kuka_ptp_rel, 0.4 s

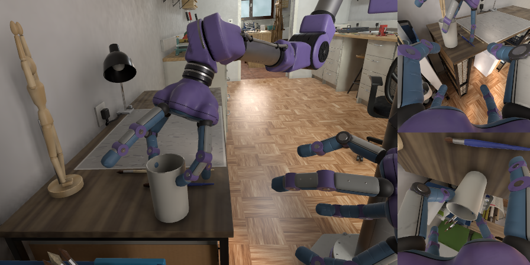R joints 33 0 71 28 -85 -70, 805 -251 105, 53 4 -85, -8 100 0, 64, tips 0 -40 173, 126 0 172, 0 44 177, -126 0 172. L joints 27 -4 59 91 -90 74, 686 -24 94, 20 -91 -37, -63 -41 66, 144, tips 0 82 179, 82 0 179, 0 -82 179, -82 0 179. Camera 1024 119 361, -59 -71 -39, -75 66 -6

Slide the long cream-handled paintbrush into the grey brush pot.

R: PTP_REL {A1 -4.66, A2 -2.78, A3 8.90, A4 -0.77, A5 -5.44, A6 2.86}
R: GRIP(49.7)
R: SET_thumb({thumb_x 0.0, thumb_y 0.2, thumb_z -1.0})
R: SET_index({index_x -8.4, index_y 0.0, index_z 3.0})
R: SET_ring({ring_x 3.3, ring_y 0.0, ring_z 1.1})
L: PTP_REL {A1 0.03, A2 -0.01, A3 -0.06, A4 -0.02, A5 0.02, A6 -0.02}
L: GRIP(144.1)
